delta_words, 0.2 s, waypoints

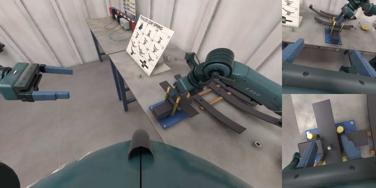R 160 347 325, -19 91 38, 89 0 46, 56. L -231 225 253, 89 34 30, 33 -4 -94, 110. Base. Head 0 48. Camera 483, 0 74 67, 100 0 0

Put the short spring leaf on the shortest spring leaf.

R left 1 up 25 L right 0 B501500500 E500499
